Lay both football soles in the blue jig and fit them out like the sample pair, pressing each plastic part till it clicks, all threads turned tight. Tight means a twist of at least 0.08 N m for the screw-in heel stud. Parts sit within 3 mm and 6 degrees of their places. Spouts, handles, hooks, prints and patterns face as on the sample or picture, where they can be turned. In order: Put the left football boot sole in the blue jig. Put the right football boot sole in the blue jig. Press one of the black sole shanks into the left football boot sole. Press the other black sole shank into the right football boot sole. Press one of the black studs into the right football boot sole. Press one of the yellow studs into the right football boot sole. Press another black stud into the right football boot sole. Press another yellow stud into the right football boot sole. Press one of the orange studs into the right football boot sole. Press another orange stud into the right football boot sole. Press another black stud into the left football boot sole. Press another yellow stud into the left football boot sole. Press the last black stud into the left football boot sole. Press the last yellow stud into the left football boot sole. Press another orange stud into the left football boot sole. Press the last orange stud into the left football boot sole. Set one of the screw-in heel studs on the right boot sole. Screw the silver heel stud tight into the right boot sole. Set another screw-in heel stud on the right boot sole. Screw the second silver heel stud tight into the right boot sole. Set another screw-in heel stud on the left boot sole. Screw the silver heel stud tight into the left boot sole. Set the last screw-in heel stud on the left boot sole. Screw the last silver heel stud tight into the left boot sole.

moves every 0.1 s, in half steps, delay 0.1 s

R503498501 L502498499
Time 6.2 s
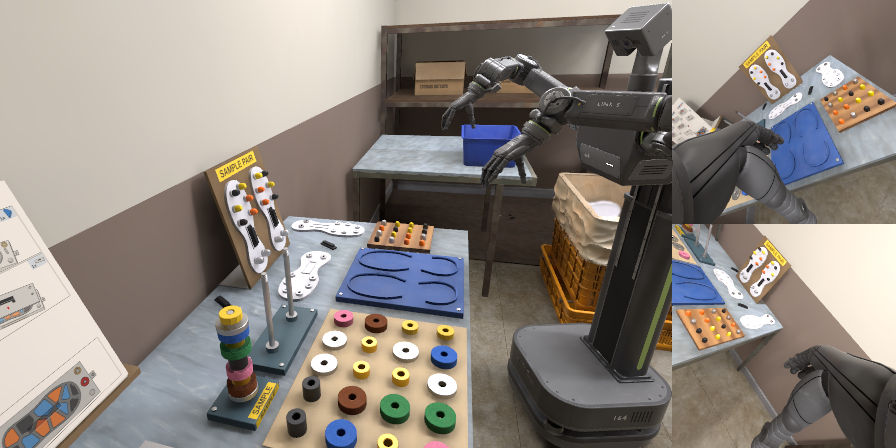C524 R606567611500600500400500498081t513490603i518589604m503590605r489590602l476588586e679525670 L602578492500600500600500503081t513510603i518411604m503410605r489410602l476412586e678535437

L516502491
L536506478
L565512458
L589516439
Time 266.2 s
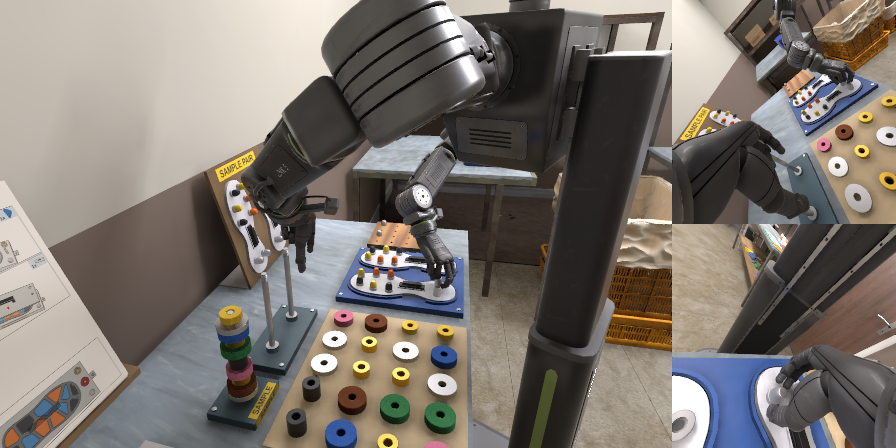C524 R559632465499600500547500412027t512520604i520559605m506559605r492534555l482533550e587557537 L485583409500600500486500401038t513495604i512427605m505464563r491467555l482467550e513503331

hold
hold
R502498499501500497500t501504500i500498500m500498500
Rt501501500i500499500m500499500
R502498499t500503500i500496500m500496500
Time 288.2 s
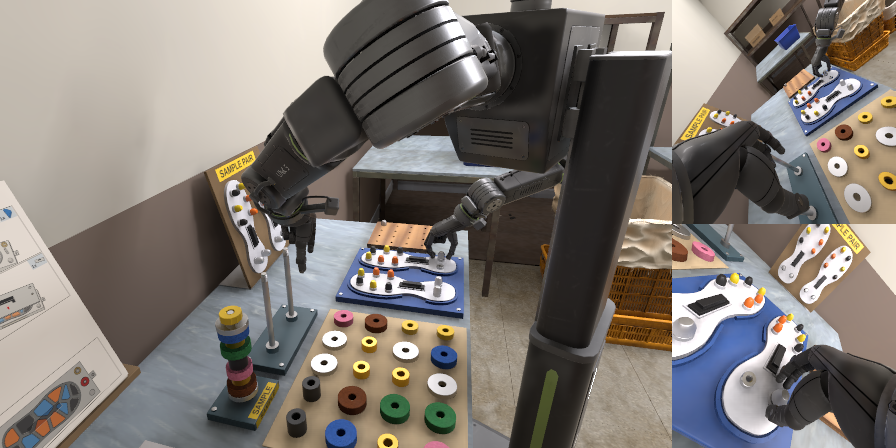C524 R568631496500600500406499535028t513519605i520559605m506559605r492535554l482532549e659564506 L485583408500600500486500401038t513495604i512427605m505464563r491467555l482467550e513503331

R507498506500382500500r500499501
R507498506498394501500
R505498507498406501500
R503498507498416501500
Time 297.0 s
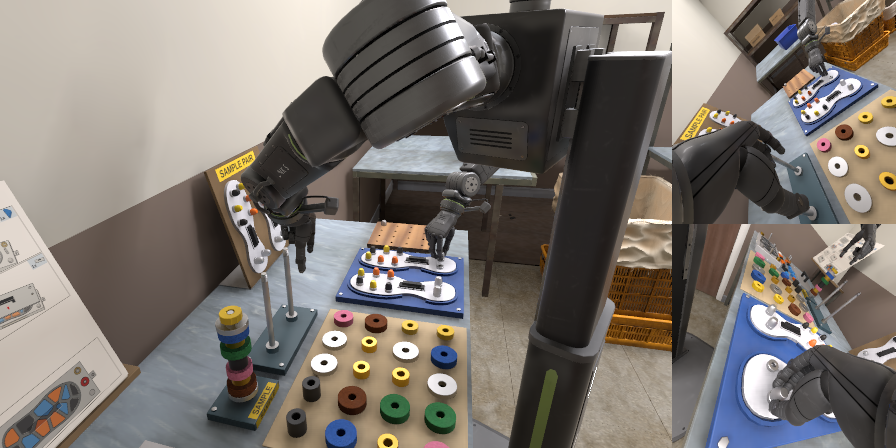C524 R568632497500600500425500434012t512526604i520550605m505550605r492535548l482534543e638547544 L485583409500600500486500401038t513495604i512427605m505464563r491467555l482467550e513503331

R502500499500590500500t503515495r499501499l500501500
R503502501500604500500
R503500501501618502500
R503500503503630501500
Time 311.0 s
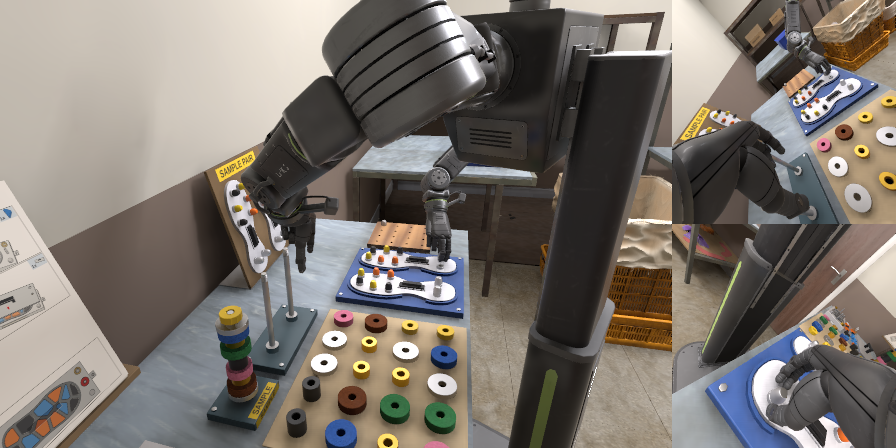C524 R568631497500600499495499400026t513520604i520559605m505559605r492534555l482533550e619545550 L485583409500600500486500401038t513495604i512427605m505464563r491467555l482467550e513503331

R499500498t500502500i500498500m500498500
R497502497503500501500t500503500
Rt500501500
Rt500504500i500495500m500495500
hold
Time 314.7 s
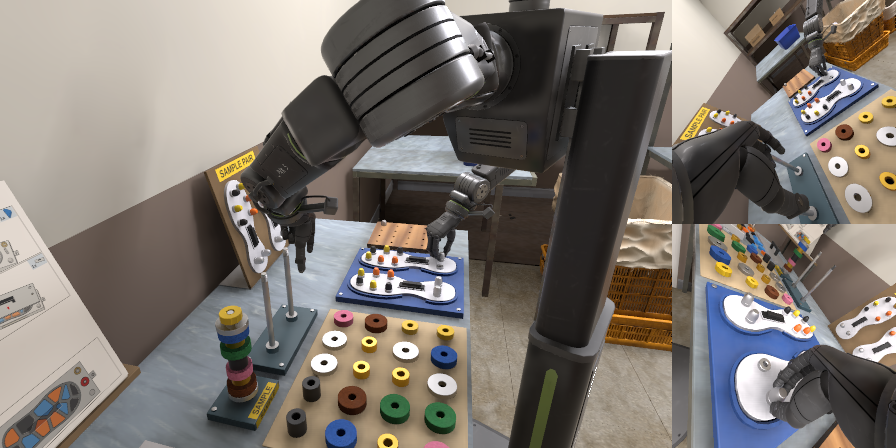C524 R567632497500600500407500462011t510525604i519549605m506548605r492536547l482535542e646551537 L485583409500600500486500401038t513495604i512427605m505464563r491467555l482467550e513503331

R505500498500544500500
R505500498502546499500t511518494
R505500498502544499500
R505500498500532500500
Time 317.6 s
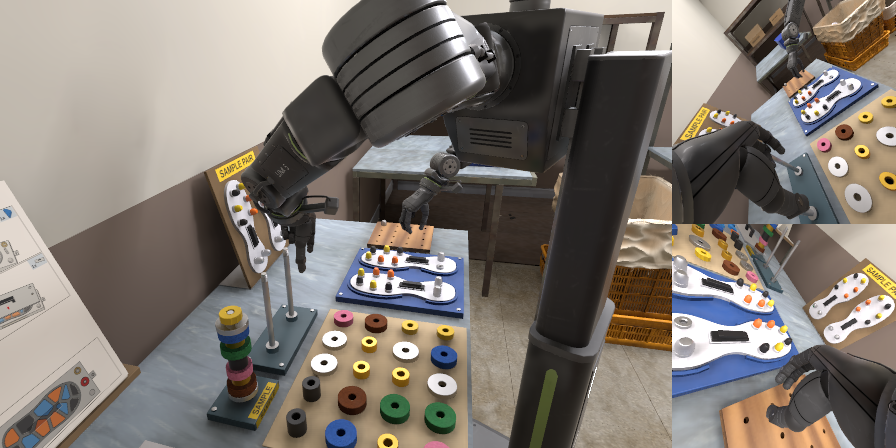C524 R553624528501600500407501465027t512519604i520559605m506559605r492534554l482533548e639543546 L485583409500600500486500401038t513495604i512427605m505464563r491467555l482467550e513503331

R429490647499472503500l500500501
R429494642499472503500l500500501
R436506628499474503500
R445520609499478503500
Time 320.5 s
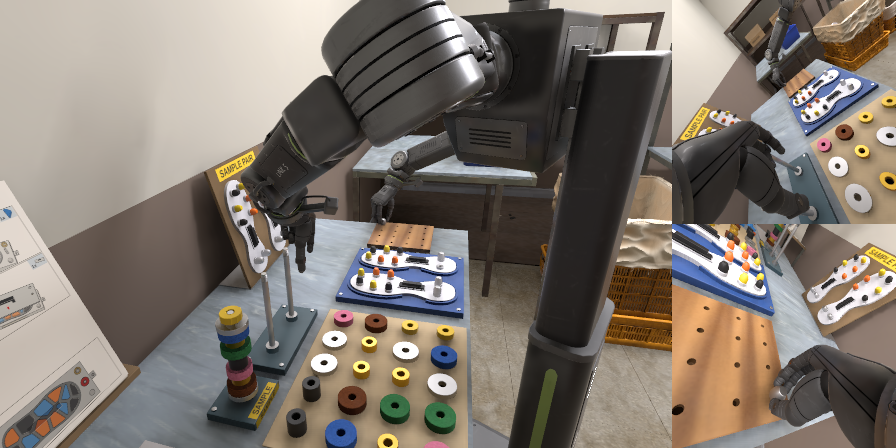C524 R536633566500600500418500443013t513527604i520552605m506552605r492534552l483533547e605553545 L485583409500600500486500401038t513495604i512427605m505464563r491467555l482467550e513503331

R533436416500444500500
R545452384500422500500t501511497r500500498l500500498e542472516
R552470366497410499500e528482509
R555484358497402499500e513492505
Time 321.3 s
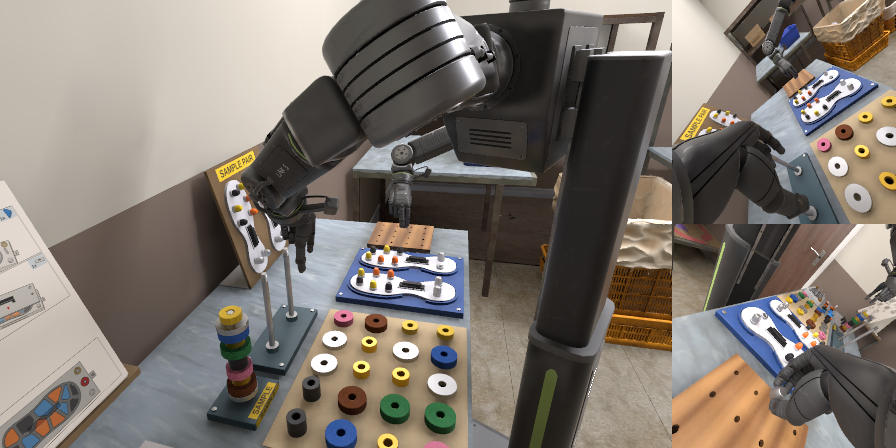C524 R549623531500600501489501401012t512527604i520552605m505552605r492534548l482534544e615547549 L485583409500600500486500401038t513495604i512427605m505464563r491467555l482467550e513503331

R553496361499396498500r499501499l500501499e431476513
R554496360499396498500e413472510
R558498359499398498500e396474502
R556504364499406498500e386484489
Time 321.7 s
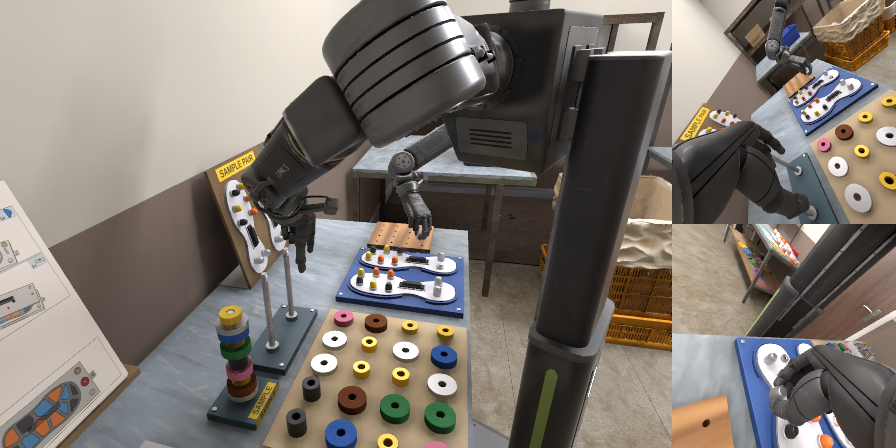C524 R557622508500600501543501410012t512527604i520552605m505552605r491535547l482535543e606544550 L485583409500600500486500401038t513495604i512427605m505464563r491467555l482467550e513503331

R553512376497418499500e387496476
R541524405499438498500
R530532434499458498500
R518532461
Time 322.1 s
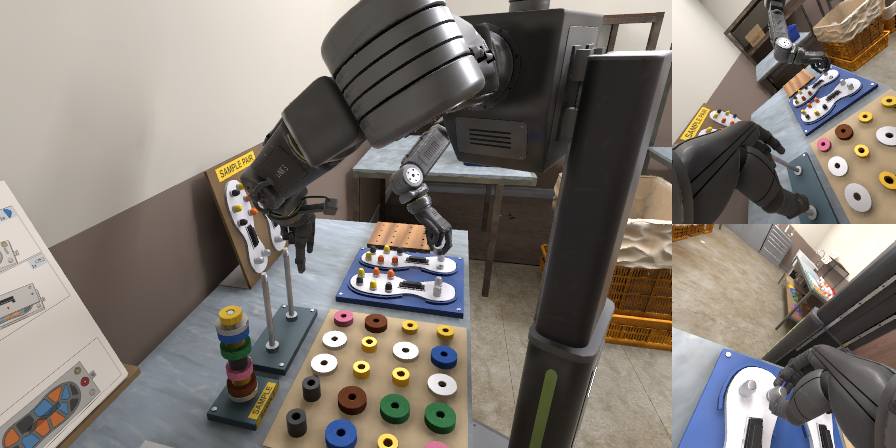C524 R564625490500600501577500436012t512527604i520552605m505552605r491535547l482535543e590543548 L485583409500600500486500401038t513495604i512427605m505464563r491467555l482467550e513503331

R512526482
R506514493498496501500
hold
R502502499
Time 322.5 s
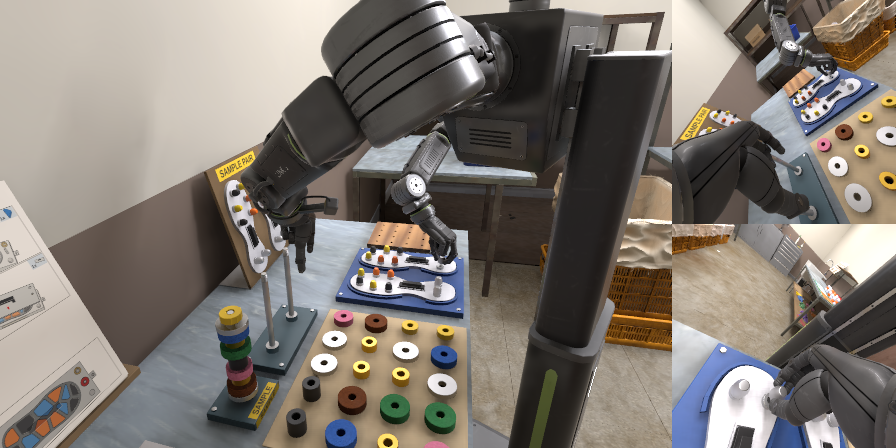C524 R566629486500600500581500442012t512527604i520552605m505552605r491535547l482535543e586546545 L485583409500600500486500401038t513495604i512427605m505464563r491467555l482467550e513503331

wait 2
R501504502
R499508503
R499510503
R500510500
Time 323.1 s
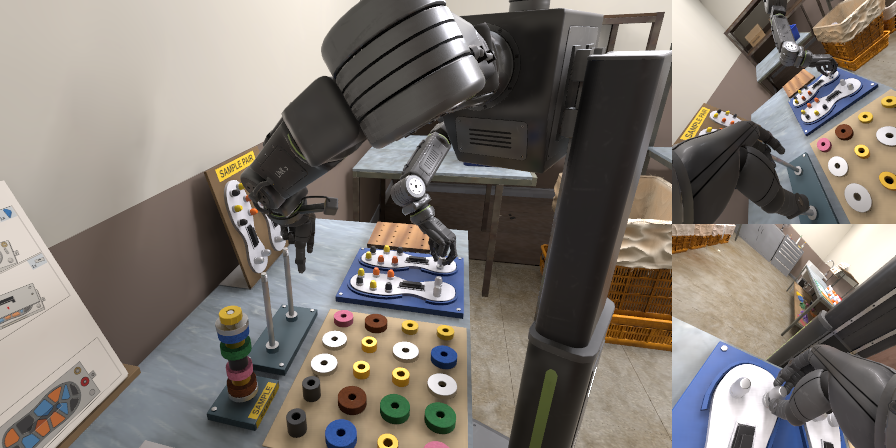C524 R565629486500600500581500442012t512527604i520552605m505552605r491535547l482535543e586547544 L485583409500600500486500401038t513495604i512427605m505464563r491467555l482467550e513503331

R500510500
R502508499
hold
hold
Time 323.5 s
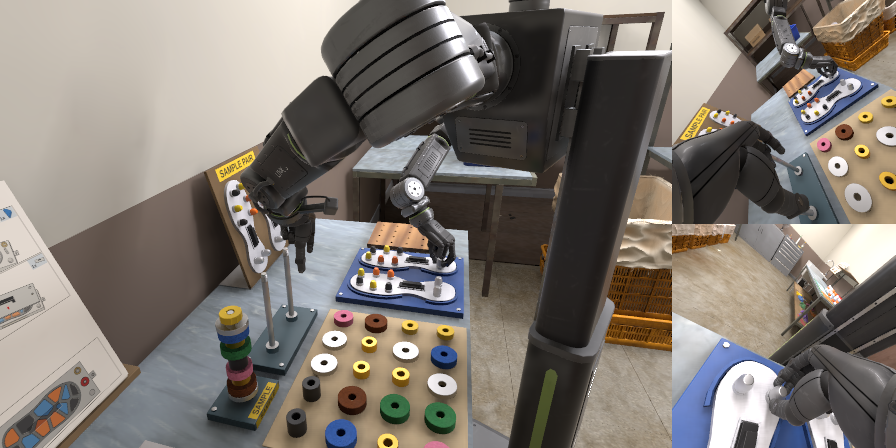C524 R565631487500600500581500442012t513526604i520551605m505551604r491535547l482535543e585547544 L485583409500600500486500401038t513495604i512427605m505464563r491467555l482467550e513503331

hold
R504504498500542500500
R504504498500584500500t501512496r500501500
R504504498501618502500i499493497e603498531
R504504500501632502500
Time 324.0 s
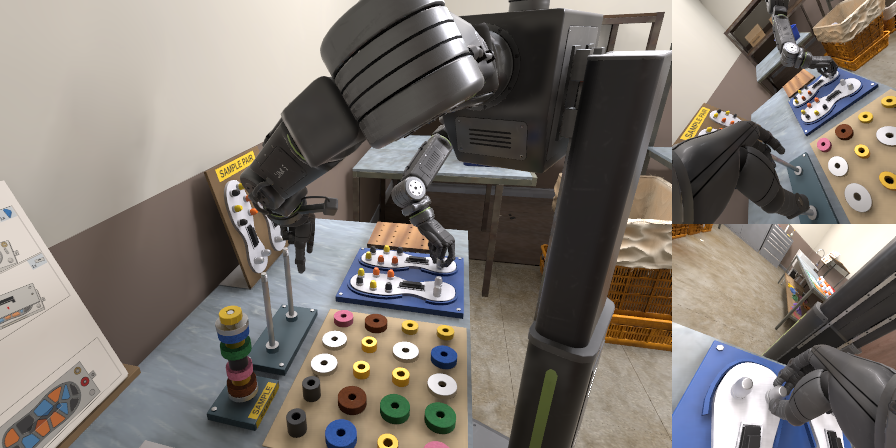C524 R565631486500600500575500434012t513526604i520551605m505550604r491535547l482535543e590548545 L484583409500600500486500401038t513495604i512427605m505464563r491467555l482467550e513503331

R504504500500634500500i499494498
R503504501498632501500
R502502499498622501500
R502502499498610501500
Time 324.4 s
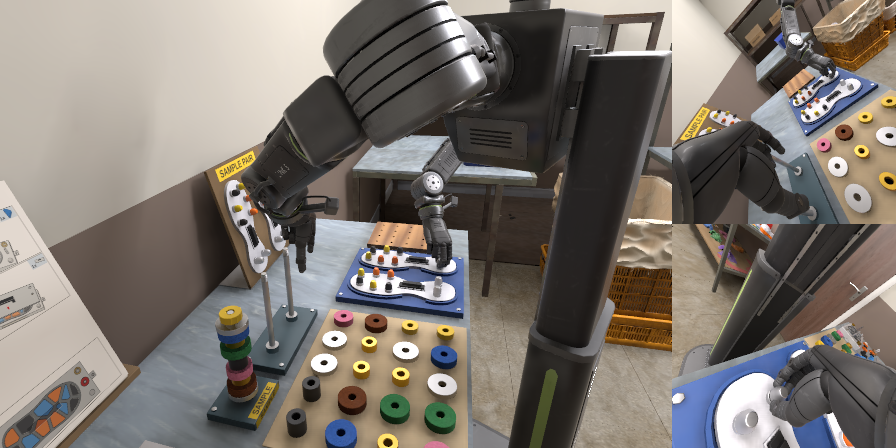C524 R565631487500600501506501400012t511526604i520550604m505550604r491536547l482535543e608547549 L485583409500600500486500401038t513495604i512427605m505464563r491467555l482467550e513503331

R502502499496600502500
R502502499497592503500
R504502498499588503500
R504502498499588503500
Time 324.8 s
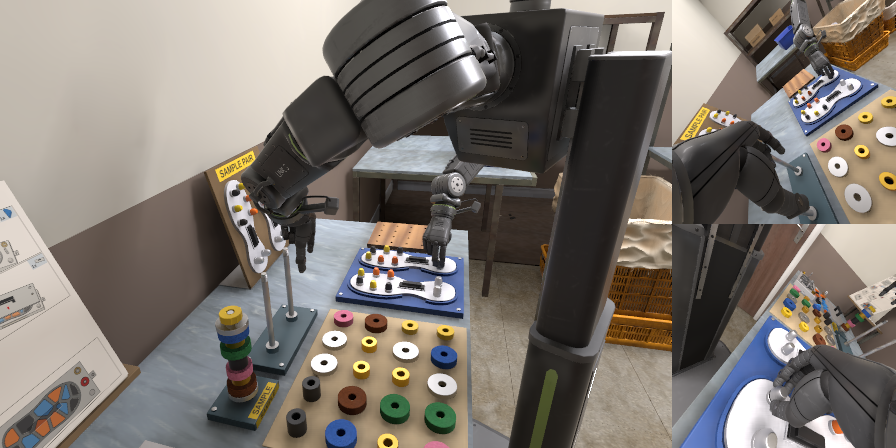C524 R565631487501600500451501413012t511526604i520550605m505550604r491536547l482535543e623549547 L485583409500600500486500401038t513495604i512427605m505464563r491467555l482467550e513503331

R502502499501592502500
R502502499501596502500t505513496
R502502499501606502500
R503502501501616502500
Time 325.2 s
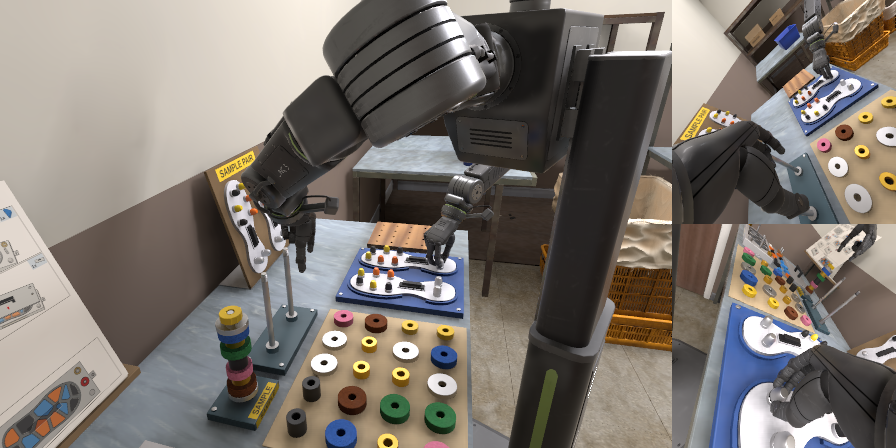C524 R565631486501600500416501446012t510526604i520550604m505550604r491536547l482535543e639555537 L485583409500600500486500401038t513495604i512427605m505464563r491467555l482467550e513503331

R503502501501628502500
R503502501501634502500e567562333
R503502501501640502500
R503502503503640501500t504510498i499497499m500497499e520556308
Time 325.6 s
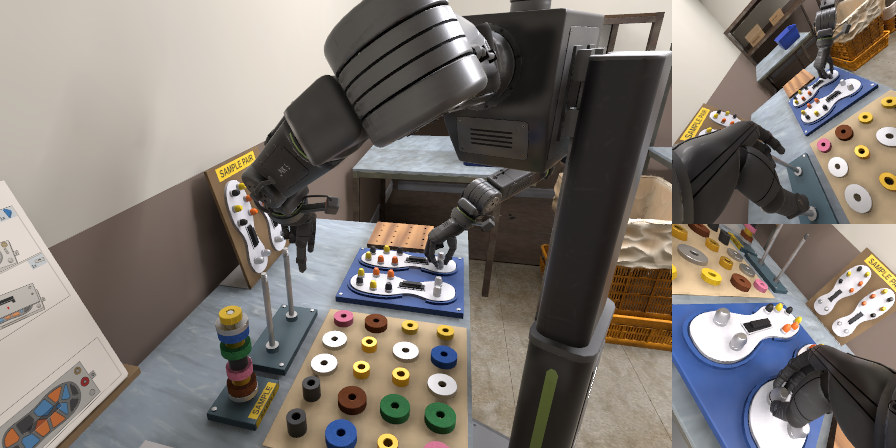C524 R565631486501600499400501508012t510526604i520550604m505551604r491536547l482535543e652564516 L485583409500600500486500401038t513495604i512427605m505464563r491467555l482467550e513503331

R503502501503642501500t501503500i500499500m500499500
R504502500502634499500t500499500i500501500m500501500e475536273
R504502500502598499500t500499500
R507502501502558499500t501498500i500502500m500502500e479506383
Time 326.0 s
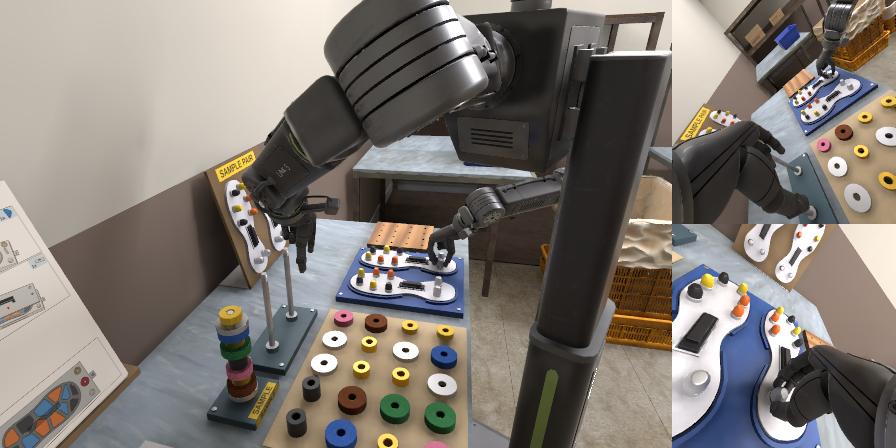C524 R564631486499600499432500574014t510525604i520550605m504551604r491536547l482535543e654572485 L485583408500600500486500401038t513495604i512427605m505464563r491467555l482467550e513503331

Rt500497500i500502500m500502500
Rt500496500i500504500m500503500
Rt500498500i500504500
hold
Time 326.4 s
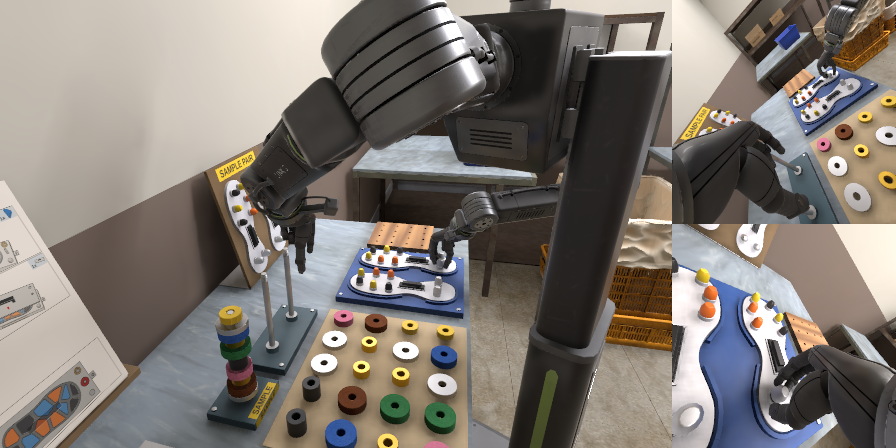C524 R565631486500600500453500588020t510522604i520554605m505555605r491536547l482535543e651573471 L485583408500600500486500401038t513495604i512427605m505464563r491467555l482467550e513503331

R500500500500476500500t501499500i500503500m500502500r500499502l500500501
R500500500500434500500t502499500r500498505l500498504
R501498502500396500500i500502500m501502500r500500504l500499503e538476651
R502498504500372500500r500500502l501498503
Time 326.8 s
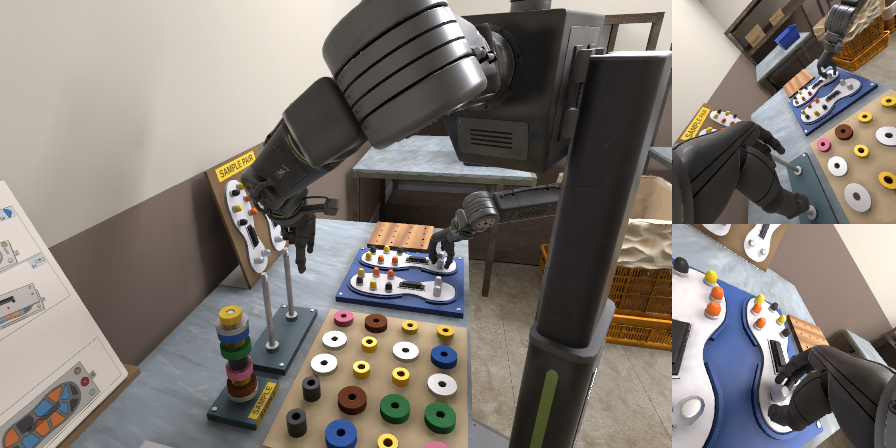C524 R565631486500600500443500582024t511521604i520557605m505557605r491535549l482534544e653573475 L485583408500600500486500401038t513495604i512427605m505464563r491467555l482467550e513503331

R502498504500362500500r500500502l501499503
R503498501499358498500
R503498501497360499500t500499501
R505498502497366499500r500500502l500500501
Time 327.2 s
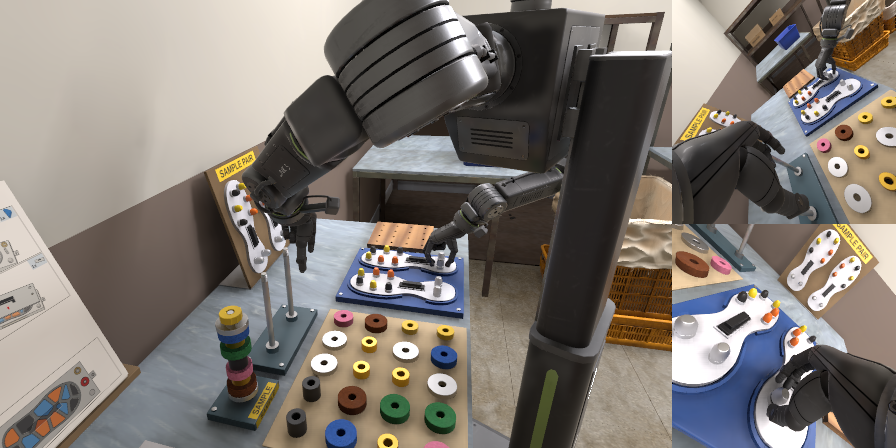C524 R564631486500600501403500524026t512520604i520558605m505559605r492534553l482532548e655567505 L485583409500600500486500401038t513495604i512427605m505464563r491467555l482467550e513503331

R507500506497376499500l500500501
R506498508497386499500r500500502l500500501
R506498508497396499500
R503498507497404499500
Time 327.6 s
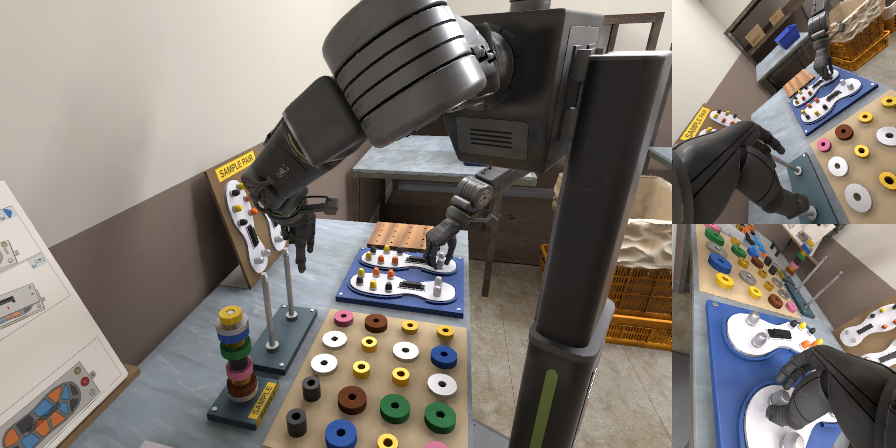C524 R565631485500600501411501454027t512519605i520559605m506559605r492534554l482532549e644558531 L485583409500600500486500401038t513495604i512427605m505464563r491467555l482467550e513503331

R502498505498408501500
R502498504500408500500
R501498502499404498500
R501500502499394498500
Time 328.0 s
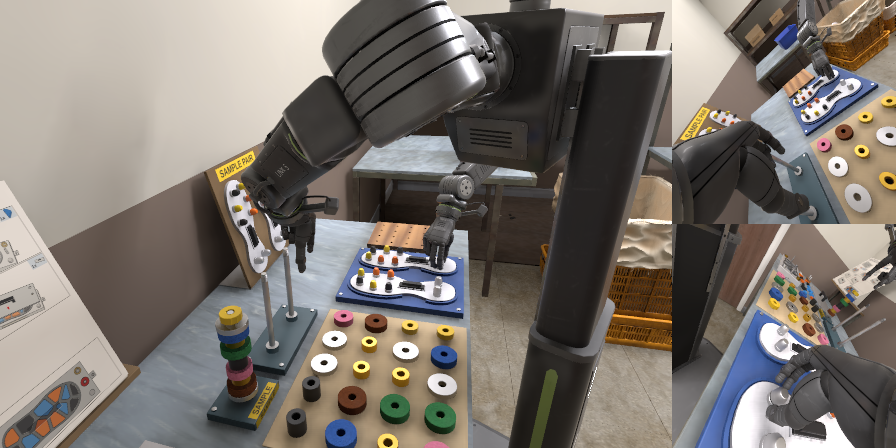C524 R565631486500600501440500420027t512519605i520559605m506559605r492534555l482532550e629551544 L485583409500600500486500401038t513495604i512427605m505464563r491467555l482467550e513503331

R501498502499384498500
R500498500499372498500
R502496499499364498500
R502496499499358498500e366502483
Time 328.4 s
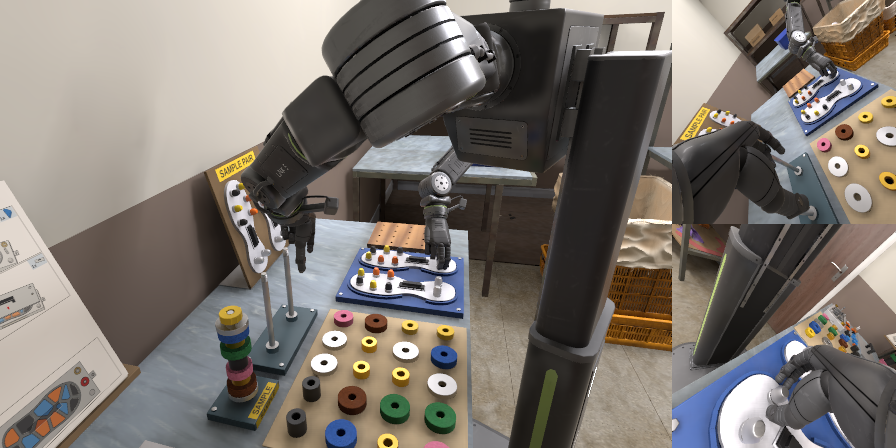C524 R565632487499600501503501400027t512519605i520559605m506559605r492534555l482532550e612549548 L485583409500600500486500401038t513495604i512427605m505464563r491467555l482467550e513503331

R502496499499356498500
R500498500499356498500e348484466
R499498498501356497500t501507500i500497501m500496501e329462455
R500498500501356497500e326450441
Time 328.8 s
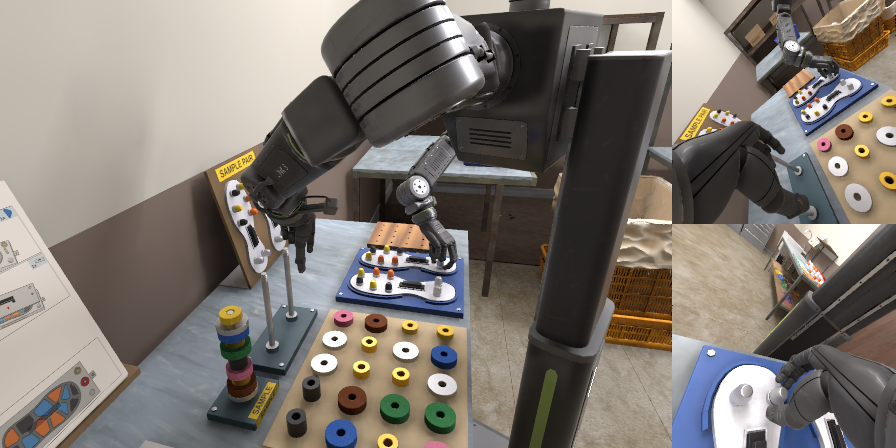C524 R565631486499600500565501424027t512519605i520559605m506559605r492534555l482532550e591549544 L485583409500600500486500401038t513495604i512427605m505464563r491467555l482467550e513503331

R502498504503380497500i500496500m500495500e353448440
R502498505503422497500t500504500i500494500m500494500
R502498505502460499500t500500499i500494500m500494500
Ri500496500m500495500
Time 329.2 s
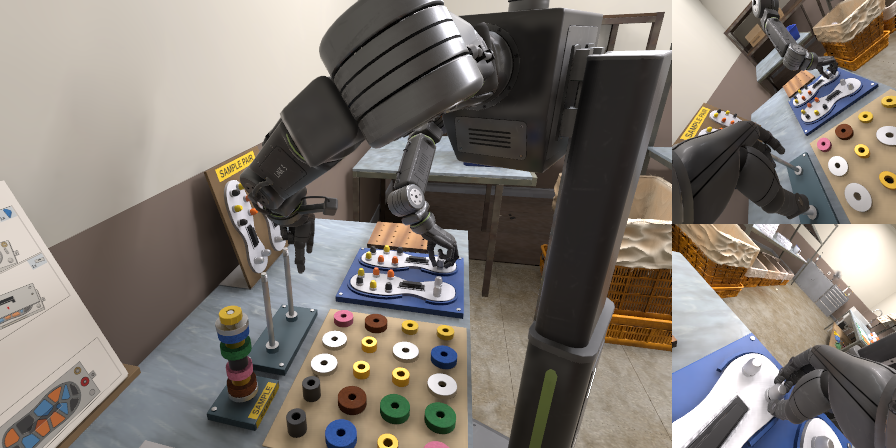C524 R565631486500600500599500487017t513525605i520555605m506554605r492534555l482532550e568542536 L484583409500600500486500401038t513495604i512427605m505464563r491467555l482467550e513503331

Rt500505499i499497499m500499499
Rt501513497i499496498m500498498r500500499
Rt501518495i499494498m499496498r500500498l501500498
Rt502518494i499492497m499494497
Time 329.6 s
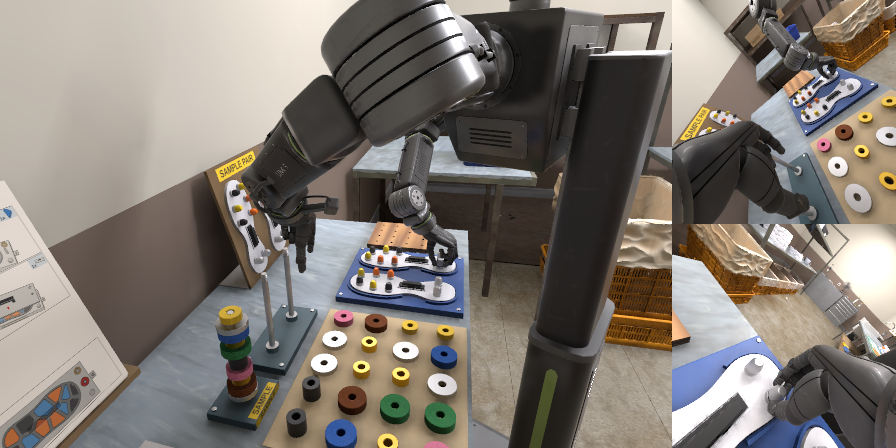C524 R565631487500600500600500498013t513525605i520552606m506550605r492534555l482532550e566541535 L485583409500600500486500401038t513495604i512427605m505464563r491467555l482467550e513503331

R504498498500508500500r500500498
R504500500500544500500t502515495i498490497r500500498l501500498
R504500500500588500500t501510497i498492498m500497499r500500498e561504543
R503502501500622500500r500500498l500500498
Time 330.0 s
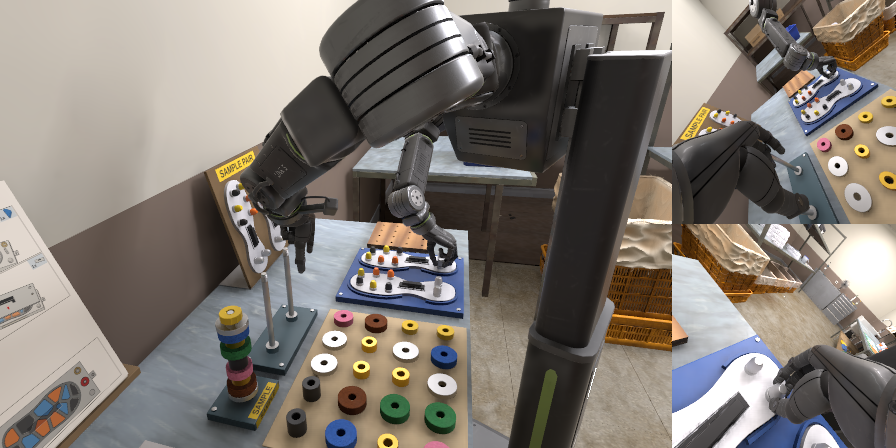C524 R565631486500600500600500495011t513528604i521553606m505549604r492534553l483532548e567542536 L484583409500600500486500401038t513495604i512427605m505464563r491467555l482467550e513503331

R503502501500638500500t502513496r500500498l500500498
R504502500498644501500t503515495i498492497m500496498r500500498e622502558
R504500500498646501500t503516495i498492497r500500498l500501498
R504500500498646501500t504516495m500496498r500501498
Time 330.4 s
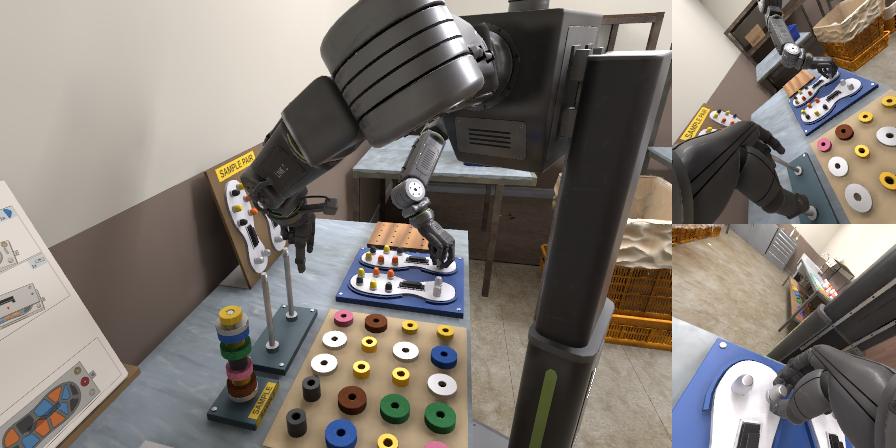C524 R565631486500600501578500437011t511527604i520552606m505549605r492534550l482532545e582542545 L485583409500600500486500401038t513495604i512427605m505464563r491467555l482467550e513503331

R504500500498642501500
R504500500498630501500r500501498l500501499
R504500500498616501500
R505500498498604501500
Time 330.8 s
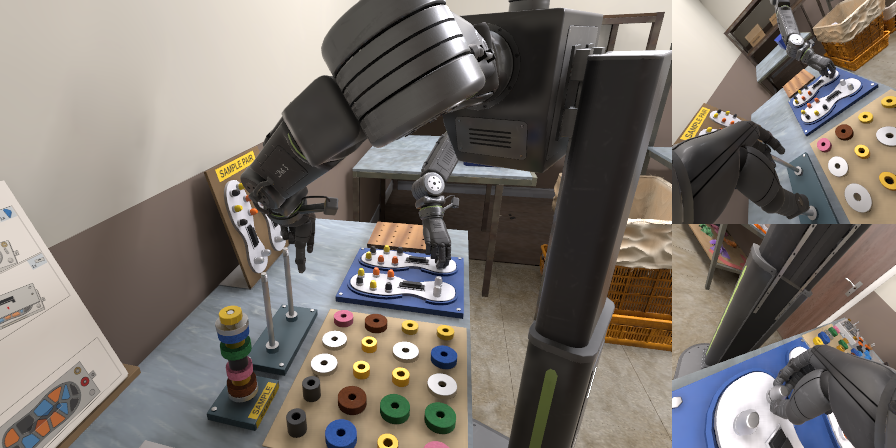C524 R565632487500600501510501401011t511527604i520551605m505549604r492535548l482533544e602542551 L485583409500600500486500401038t513495604i512427605m505464563r491467555l482467550e513503331

R505500496498594501500
R505500496498592501500
R505500496499592503500
R505500498499596503500t506517495m500496499r499501500l500501500
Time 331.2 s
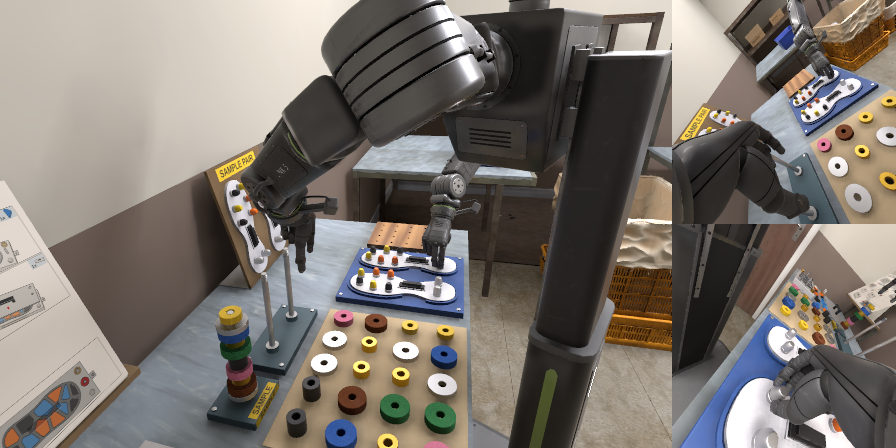C524 R565632487501600501449501414011t510526604i520551605m505549604r492535547l482534543e619546549 L485583409500600500486500401038t513495604i512427605m505464563r491467555l482467550e513503331

R505500498501602502500
R504500498501610502500
R504500498501614502500t508517494
R504500498501600502500
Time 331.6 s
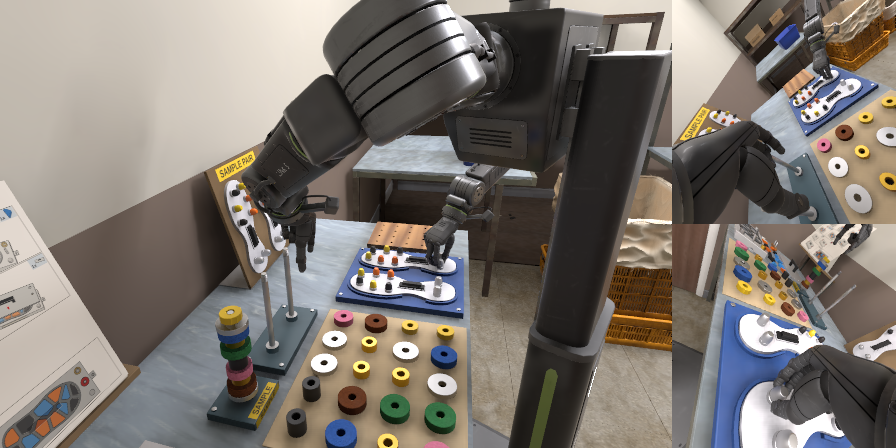C524 R565632487501600500412501452011t509526604i520551605m504549605r491536547l482535543e638555537 L485583409500600500486500401038t513495604i512427605m505464563r491467555l482467550e513503331

R504500498502580504500
R504500498501564502500e536530434
R503500497501556502500
R501500497501552502500
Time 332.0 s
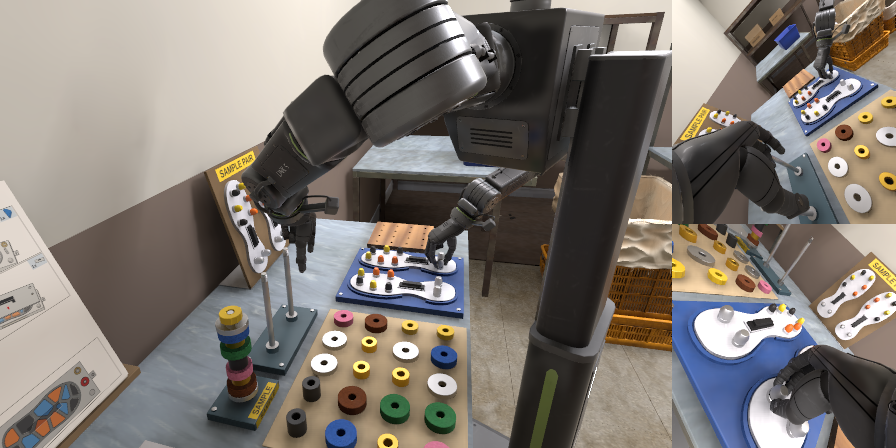C524 R565632487500600500400500498011t511527604i520552605m504550605r491536547l482535543e649561523 L485583409500600500486500401038t513495604i512427605m505464563r491467555l482467550e513503331

R501500497501554502500
R501500497500578500500
R500500496500608500500t505512497i499493498m500497499e510552363
R498498496500632500500t501504499i500498499m500499499e502558300
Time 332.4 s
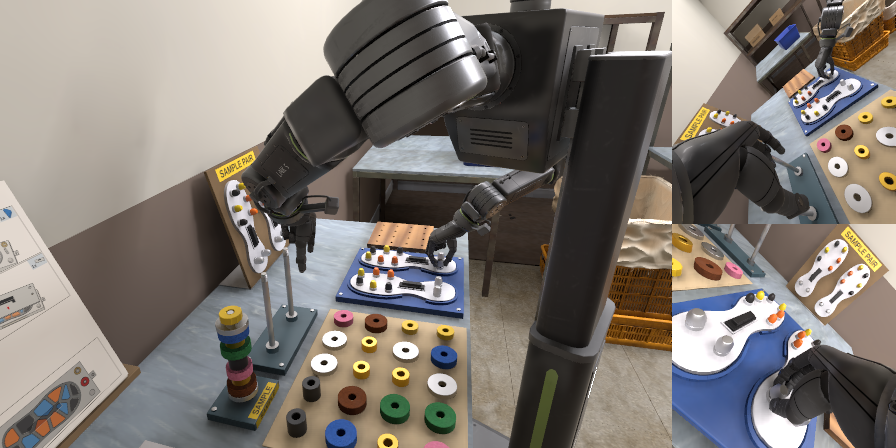C524 R565632487500600500404500529011t512527604i520552605m505549605r491536547l482535543e652566513 L485583409500600500486500401038t513495604i512427605m505464563r491467555l482467550e513503331

R500498496501636502500t500499500i500501500m500501500e489546256
R503500497502602499500i500502500m500502500e483526293
R506500499503560497500t502500499i500503500m500502500
Rt501499499i500503500m500501499
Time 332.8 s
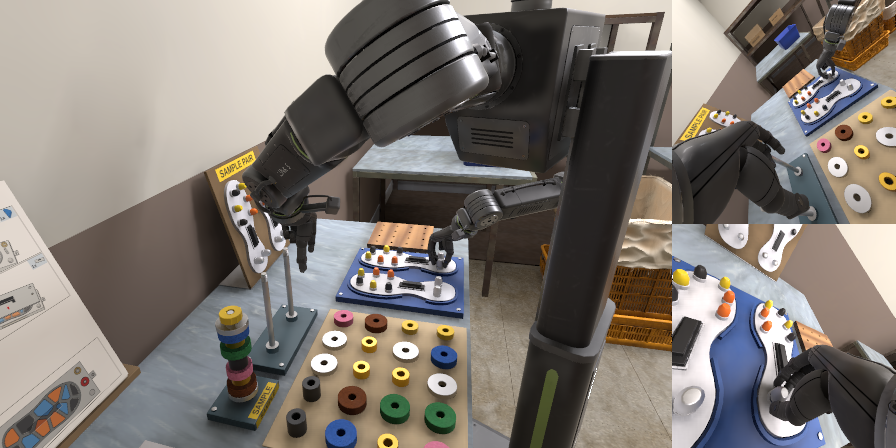C524 R565631486499600499443500582015t511525605i520553605m504552605r491536547l482535543e652574482 L485583409500600500486500401038t513495604i512427605m505464563r491467555l482467550e513503331

R505502502502510499500t501495500i500506500m500505499r500499501l500499501
Rt501494500i500505500m500507499r500500503l500500502
R503500501m501506500r500499505l500499503
Rt500498500m501502501r500499503l501498503
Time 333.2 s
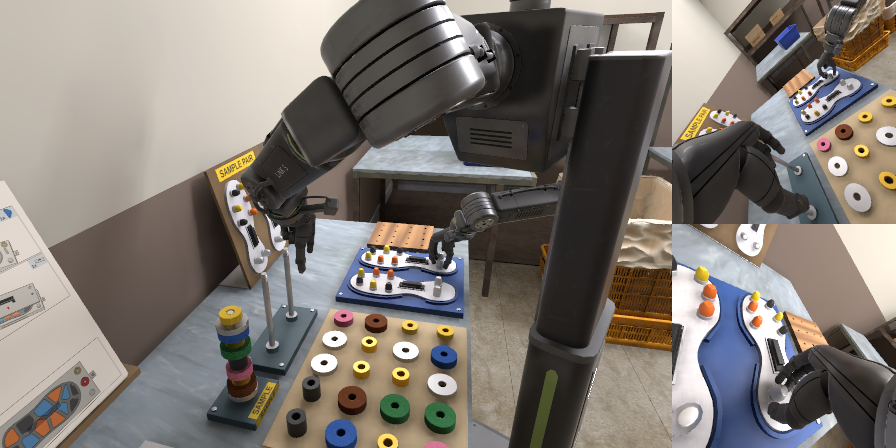C524 R565632486500600500453500588024t512521604i520558605m504557604r491535548l481535544e651574474 L485583409500600500486500401038t513495604i512427605m505464563r491467555l482467550e513503331

Rr501498504l501498504
hold
R499500503l500500503
R500500504r500500502
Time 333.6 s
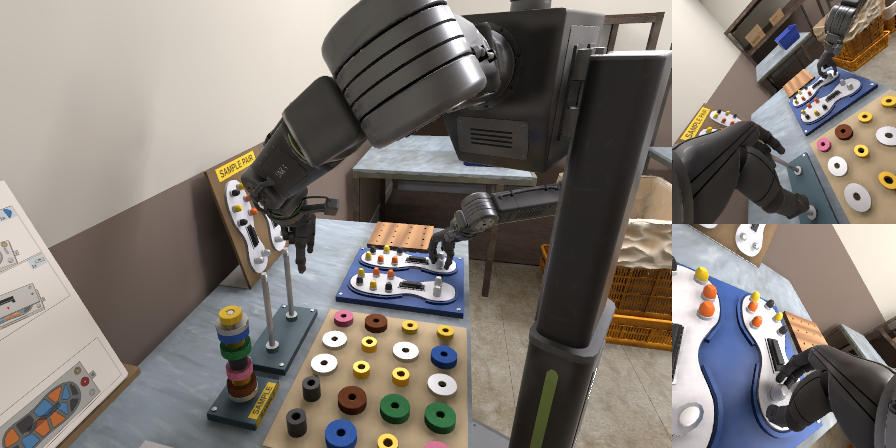C524 R565632486500600501453500588027t512519604i520559605m505559605r492534553l482533548e651574474 L485583408500600500486500401038t513495604i512427605m505464563r491467555l482467550e513503331

hold
hold
hold
R500500500500456500500e524488531
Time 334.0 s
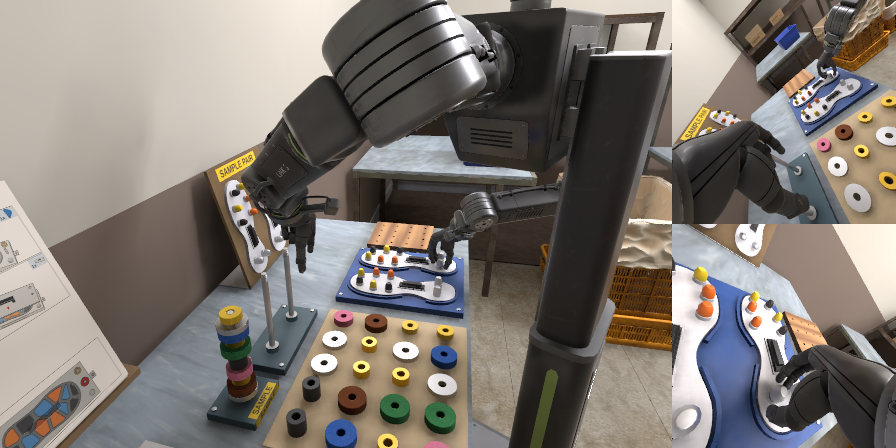C524 R565632487500600500453500588027t512519604i520559605m505559605r492534555l482533550e651574474 L485583408500600500486500401038t513495604i512427605m505464563r491467555l482467550e513503331

R500500500500412500500
R501498502500378500500
R501496502498364501500
R501496502498358501500
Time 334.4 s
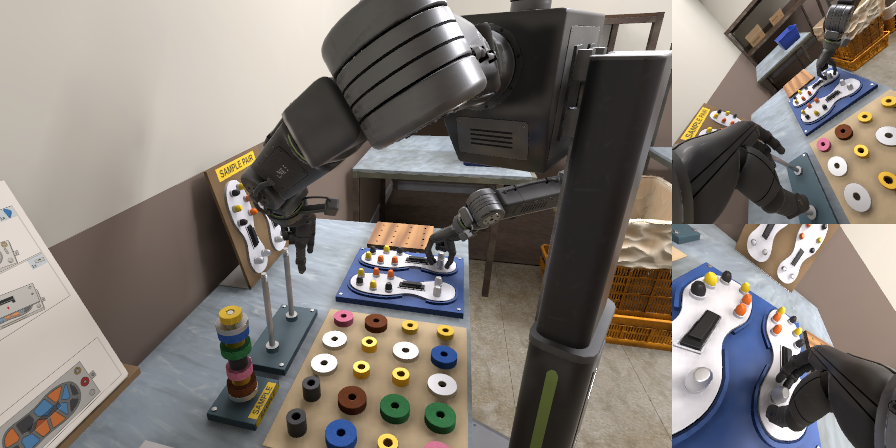C524 R565632486500600501425500566027t512519604i520559605m505559605r492534555l482533550e655571485 L485583408500600500486500401038t513495604i512427605m505464563r491467555l482467550e513503331

R503498501497356499500
R503498503499362498500
R506500504499370498500
R507500506497380499500
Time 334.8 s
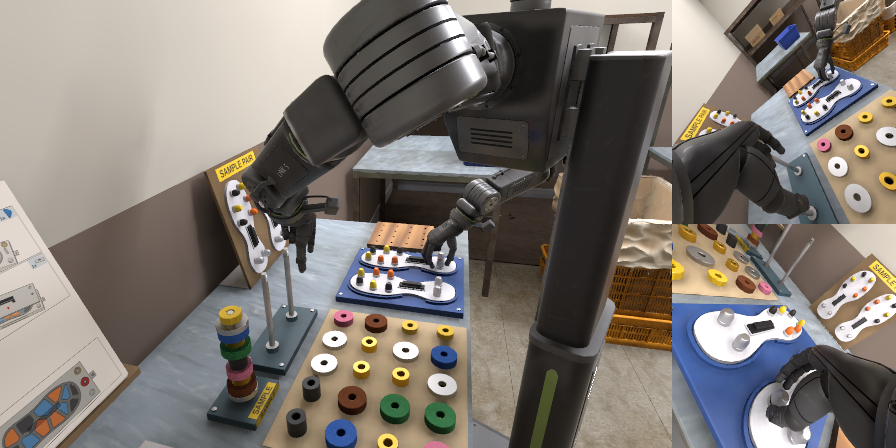C524 R564631486500600501401500485027t512519604i520559605m505559605r492534555l482533550e652564517 L485583409500600500486500401038t513495604i512427605m505464563r491467555l482467550e513503331

R506500508497390499500
R506498508497400499500
R503498507498406501500
R502498505498408501500
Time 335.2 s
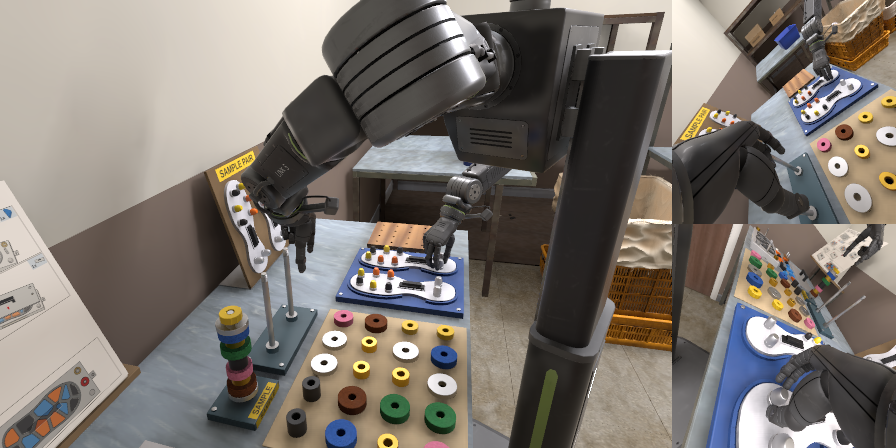C524 R565631486500600501427501432027t512519604i520559605m505559605r492534555l482533550e638555537 L485583409500600500486500401038t513495604i512427605m505464563r491467555l482467550e513503331

R502498504499408498500
R502498504499402498500
R503498501499392498500
R502498499499380498500
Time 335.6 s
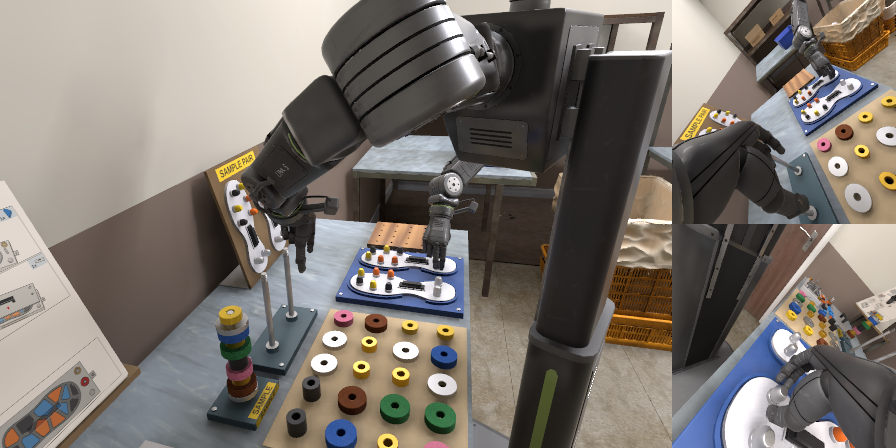C524 R565632487500600501470501405027t512519604i520559605m505559605r492534555l482533550e622550546 L485583409500600500486500401038t513495604i512427605m505464563r491467555l482467550e513503331

R502498499499368498500
R501498497499360498500e368504488
R502496499499356498500e356496480
R502496499499356498500e352488471
